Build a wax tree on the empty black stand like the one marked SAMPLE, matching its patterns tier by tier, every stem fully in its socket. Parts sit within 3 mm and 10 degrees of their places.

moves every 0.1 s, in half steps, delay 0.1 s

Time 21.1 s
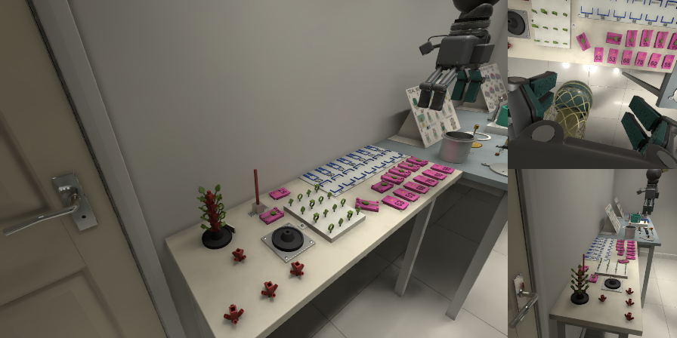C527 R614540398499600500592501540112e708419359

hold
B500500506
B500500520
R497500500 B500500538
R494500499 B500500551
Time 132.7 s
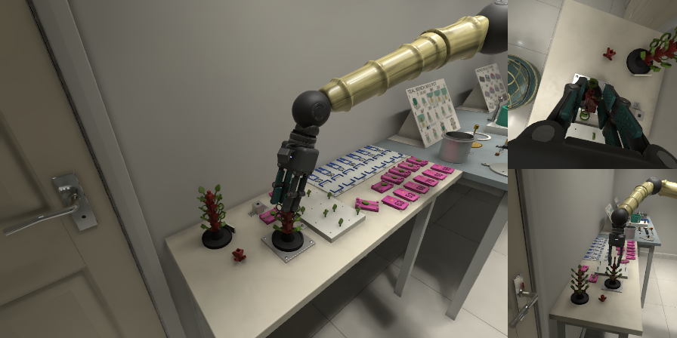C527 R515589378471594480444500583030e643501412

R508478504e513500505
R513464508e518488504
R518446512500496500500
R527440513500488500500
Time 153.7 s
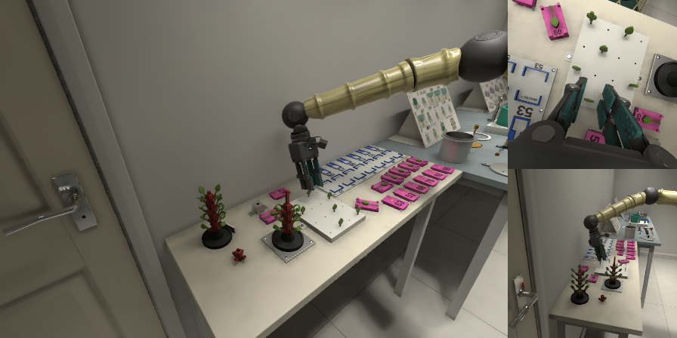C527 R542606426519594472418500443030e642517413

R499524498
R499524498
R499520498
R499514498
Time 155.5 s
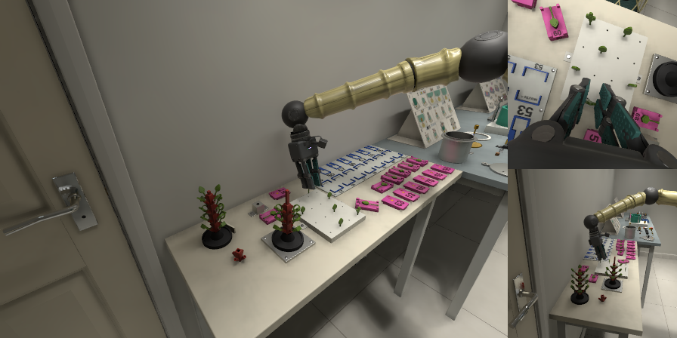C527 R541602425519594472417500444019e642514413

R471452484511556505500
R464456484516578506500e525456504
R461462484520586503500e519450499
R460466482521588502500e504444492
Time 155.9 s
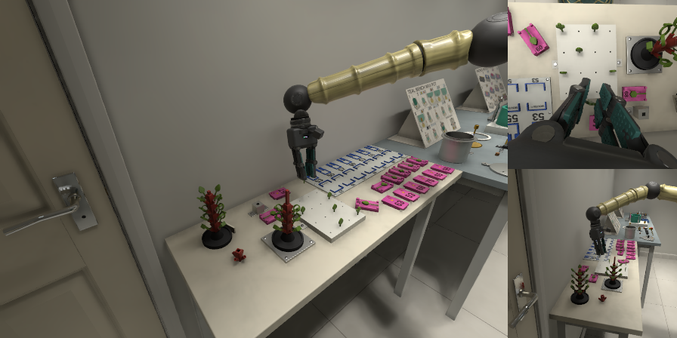C527 R535593423506597475402501480019e645507414

R457470481520588498500e486442483
R459472480518586494500e470440475
R459472480519584492500e453438465
R458474479516588488500e439442455
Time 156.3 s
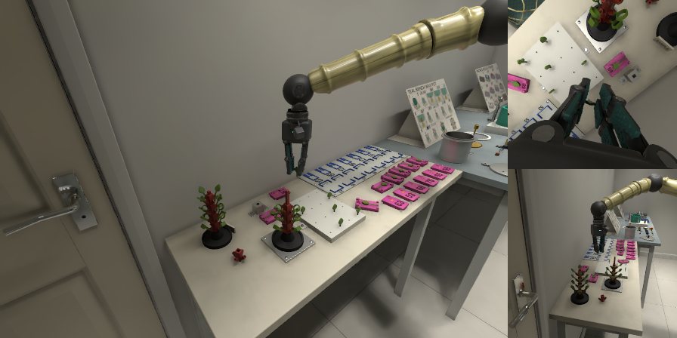C527 R526586419496600492415501552019e640491408

R456476477514592485500e426450448
R457476474512594482500e414462441
R455478471509598479500e407476436
R454482467506598478500e409494438
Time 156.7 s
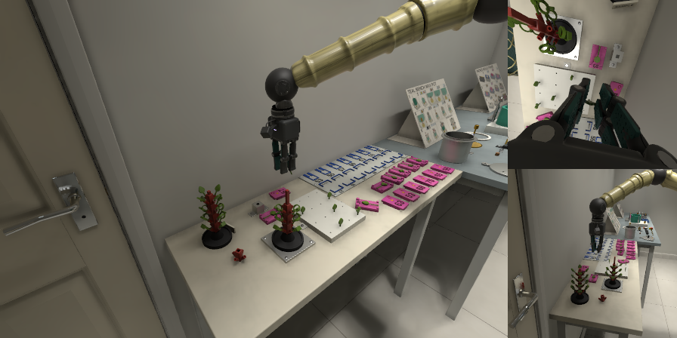C527 R517581414504600501460501592019e627484399

R456484463504598478500e416512445
R460490458498598477500
R462496454493596480500
R467506450490590483500
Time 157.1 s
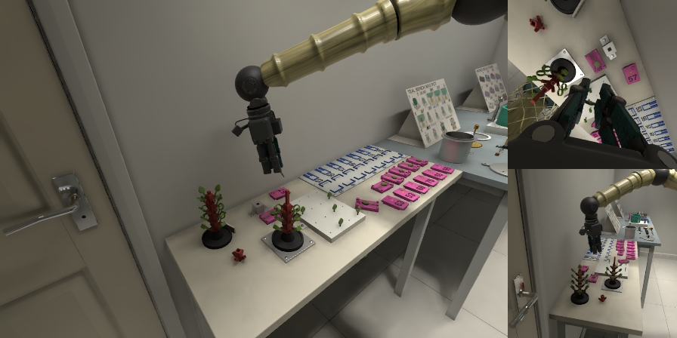C527 R508578406520598493534500594019e608485387

R477514447488578487500e480532492
R493524453491552491500
R509530464495528496500
R514526475
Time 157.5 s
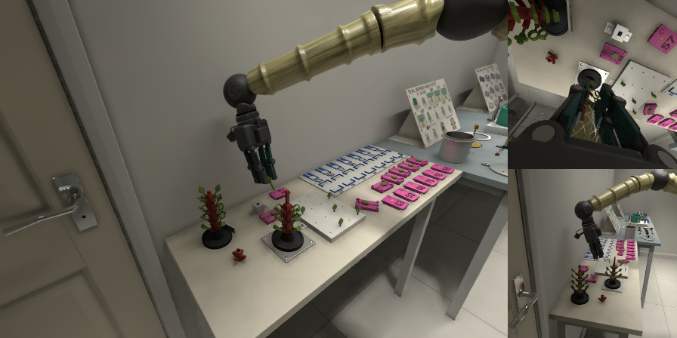C527 R502581395521594474579500561020e602491384

R515520487
R511512495
R506506498
hold
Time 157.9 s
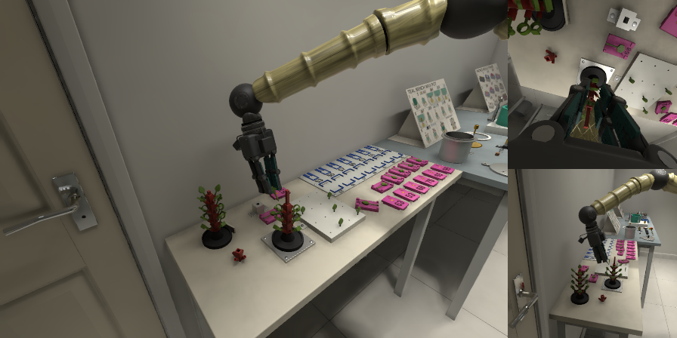C527 R505586392520594472582500557020e604490386

hold
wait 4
R500500500500502500500
hold
hold
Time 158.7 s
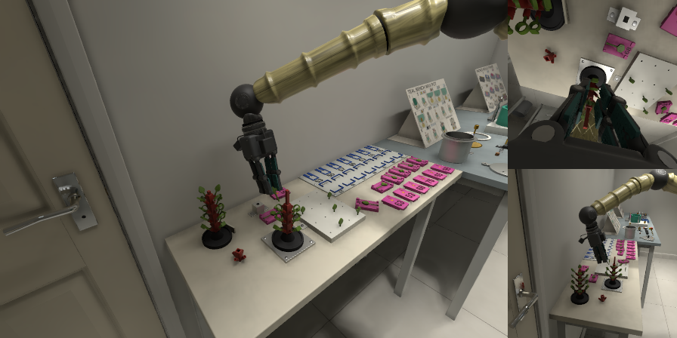C527 R505586392520594472582500557020e604490386

R502500499
R504500499
R507502500503498500500
R507504500
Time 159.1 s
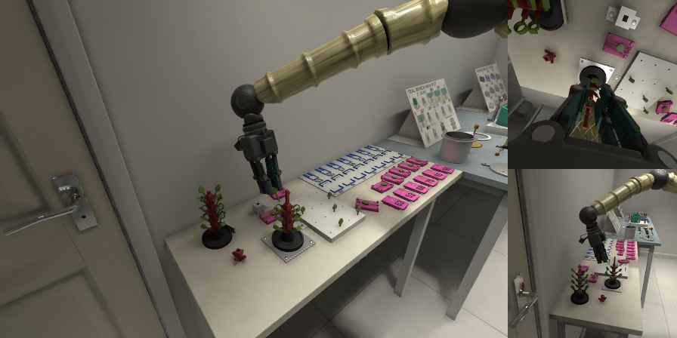C527 R506586392519594472582500557020e605490386

R506504498
R505506497
R505508494
R506510491
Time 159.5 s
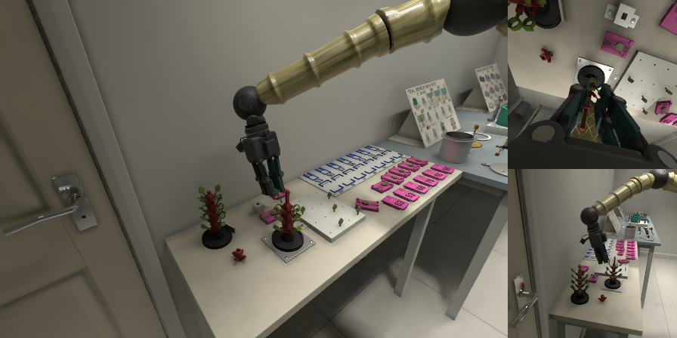C527 R508588391520594473582499557020e606489386

R506510491
R504510492
R504508495
R504506495
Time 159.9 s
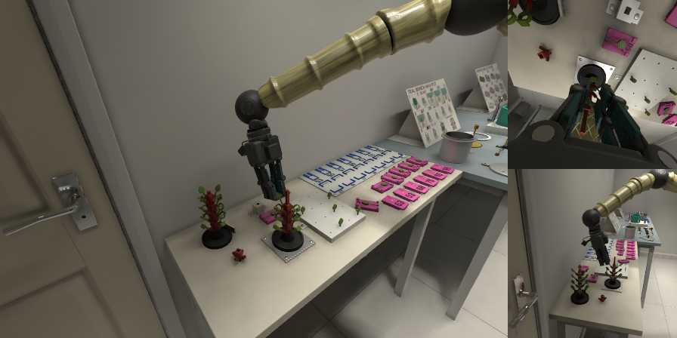C527 R508590390520594473582499557020e606489387

hold
hold
hold
hold
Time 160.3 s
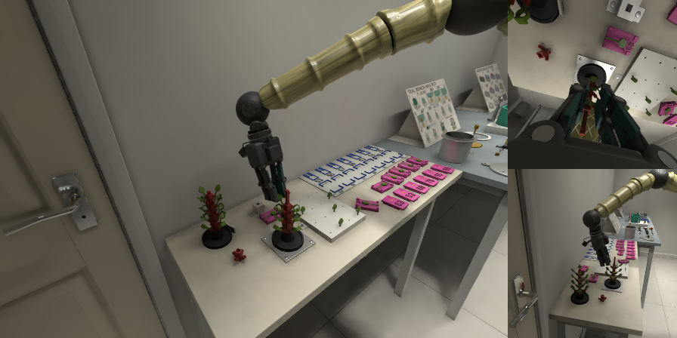C527 R509590389520594473582499557020e606489387

hold
hold
R500500500500500500510
hold
hold
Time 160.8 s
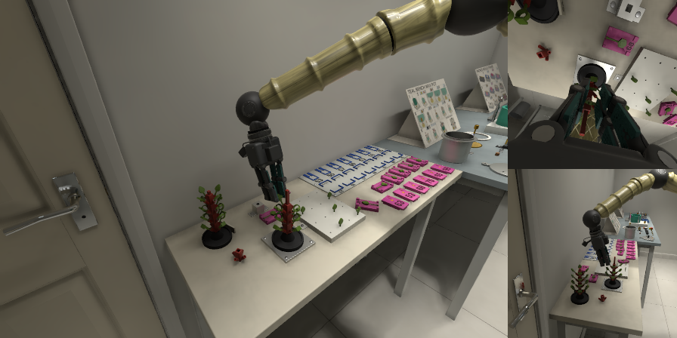C527 R509590389520594473582500557026e606489387

hold
R500498500
R498494501
R495486503
R491476509
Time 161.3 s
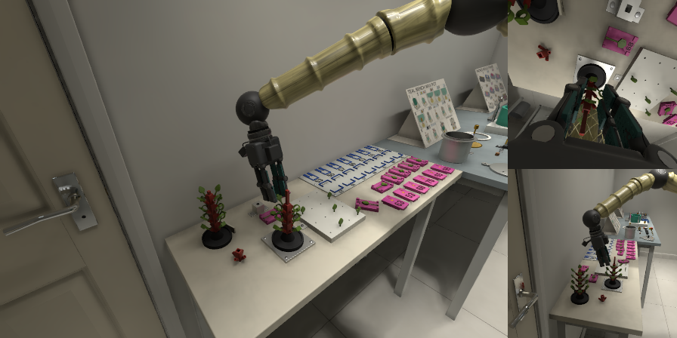C527 R509590390520594473582500557030e606489387

R493462517e503494500
R499450526501496502500e510486503
R518448532505478504500e521470505
R544456530507452507500e538454512
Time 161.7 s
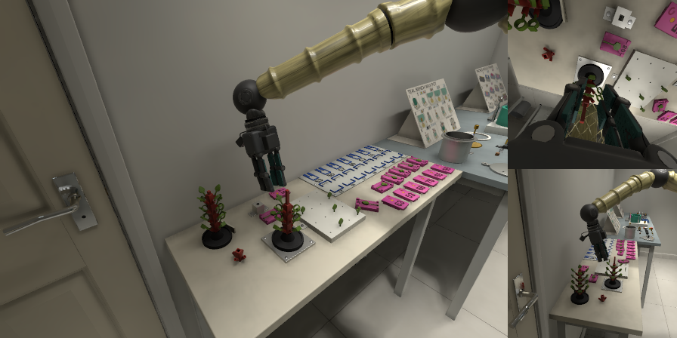C527 R507582393519594473581500558030e607487387

R562470525509428513500e558444522
R571486520510410517500e574444531
R575498515508400519500e587454539
R573506509505398521500e600468547
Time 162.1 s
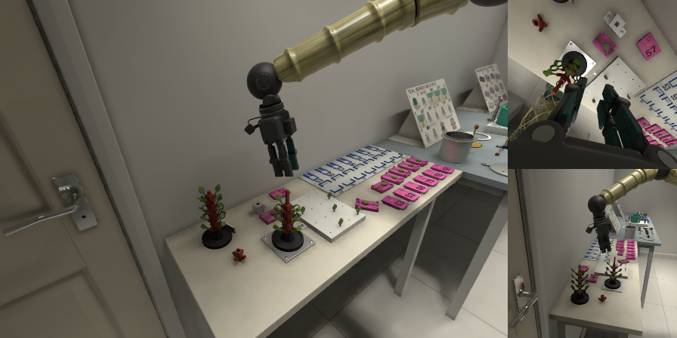C527 R520576399519598491542500591030e619476391

R575512505501396522500e610488554
R574516501495396521500e615508558
R572520500490400520500e615528560
R569524497486402518500e611546558
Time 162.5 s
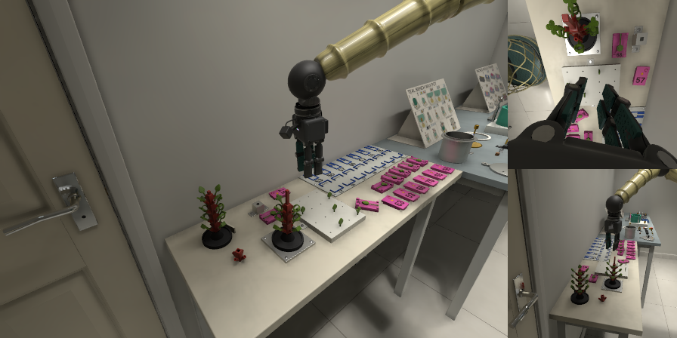C527 R536578400504600503465499594030e643472402

R566526497483404514500e601558551
R563528495483408510500e586566544
R561526496480410507500e573568536
R560530494480412502500e554564528
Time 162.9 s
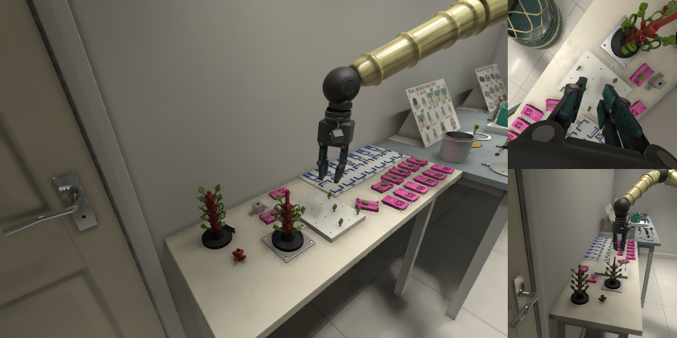C527 R552584399495599489408500538030e669487415

R560534494478410501500e541564522
R561536496479408498500e524558517
R561542496479408495500e507554513
R554550496483426493500e499546508
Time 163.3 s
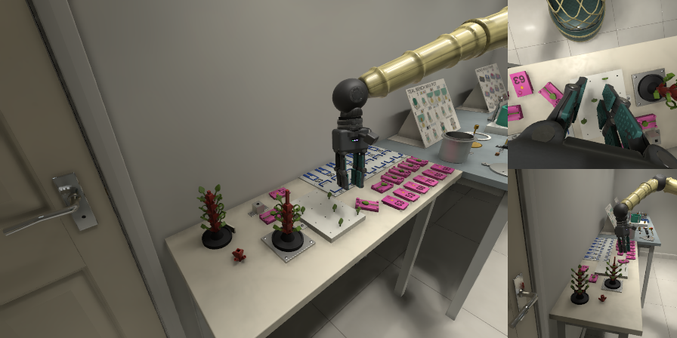C527 R564591398505597475402500479030e675497419

R542554497490454493500e496534505
R526552499497478495500e495528503
R510542500499492498500
R502528499
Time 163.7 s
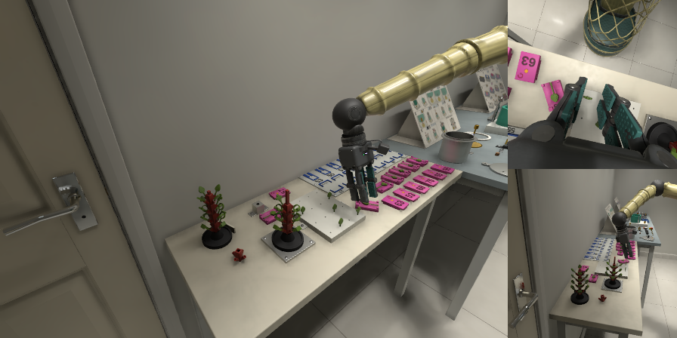C527 R574602398519594472418500443030e675506420

R499514498
hold
R500500500
hold
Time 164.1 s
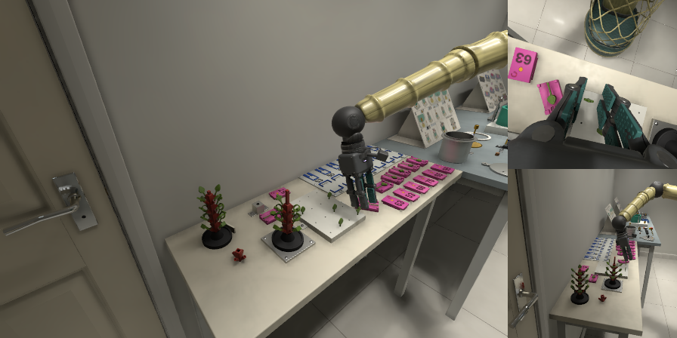C527 R574606398519594472418500443030e674508420

hold
hold
R499508498
R499518498
R500526500
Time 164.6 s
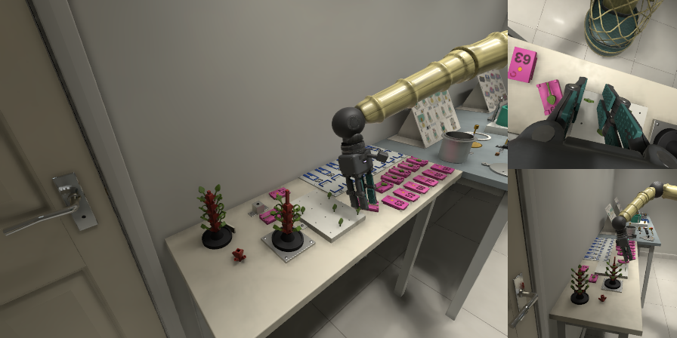C527 R574608398519594472418500443030e673508420

R498526501
R500518500
R499512498
hold
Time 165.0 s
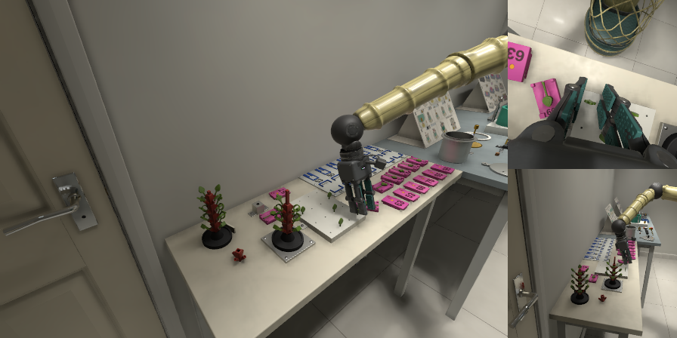C527 R574612398519594472418500443030e672510420

R502502499
R502500499500500500470
hold
hold
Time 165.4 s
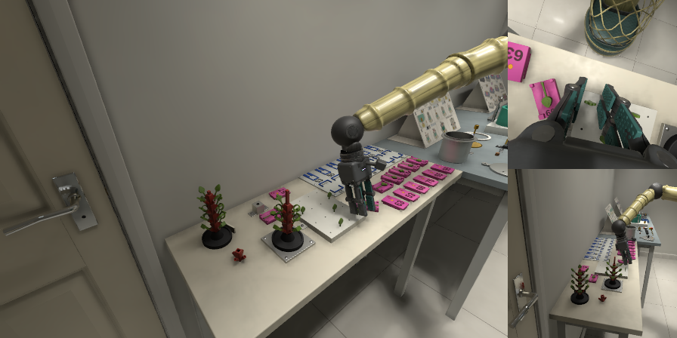C527 R574613398519594472418500443026e672510421

hold
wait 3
R500496500
R500490500
R499482498e506498501
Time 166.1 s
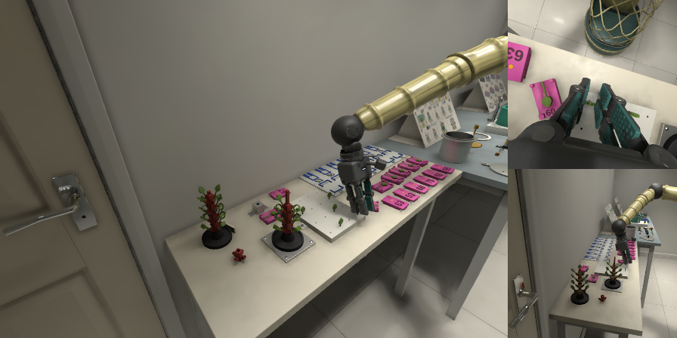C527 R574612398519594472418500443020e672510420

R499472498
R500466500
R498462501500502500500
R496462501501510502500
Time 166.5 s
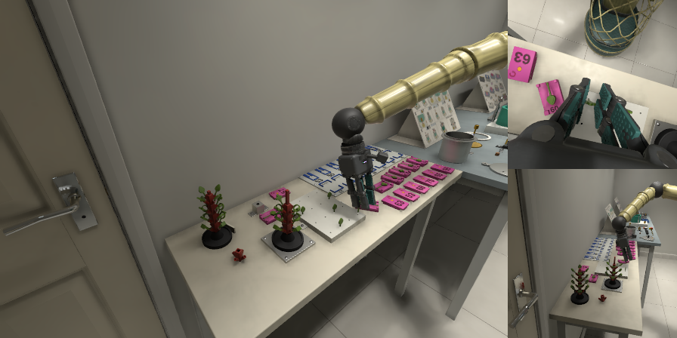C527 R574605398519594472418500443020e674507420

R490462500506536501500e524482500
R486464500510564503500
R483466500512582503500
R478470501512590503500e531460495
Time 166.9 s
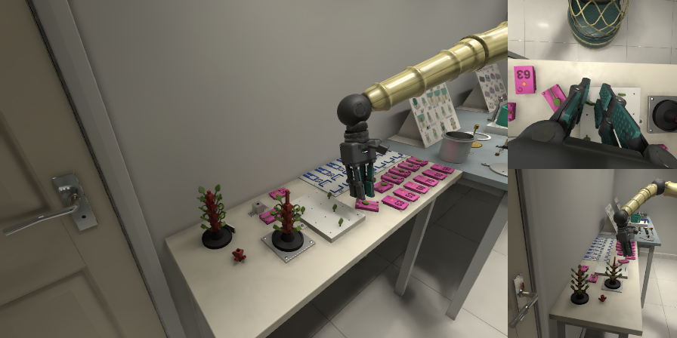C527 R572598398508596472403501475020e678503420

R476474500513590501500e520460493
R477476502513588498500e505452489
R475476503514588495500e490444485
R474478501513588493500e474440481
